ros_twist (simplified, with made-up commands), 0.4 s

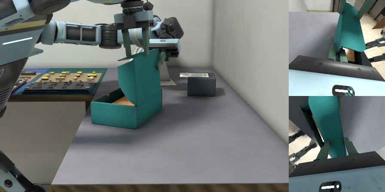R 536 69 219, 10 -2 -99, 98 -16 10, 49. L 576 160 162, -14 -85 -50, -98 19 -4, 8. Base. Camera 799 -1056 383, -20 95 -26, 98 21 0

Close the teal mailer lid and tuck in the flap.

right_twist: {linear: {x: 0.000, y: 0.000, z: 0.000}, angular: {x: 0.00, y: 0.00, z: 0.00}}
right_gripper: {position: 0.049}
left_twist: {linear: {x: -0.007, y: 0.020, z: -0.001}, angular: {x: 0.01, y: 0.01, z: 0.02}}
left_gripper: {position: 0.040}
cmd_vel: {linear: {x: 0.000, y: 0.000}, angular: {z: 0.000}}
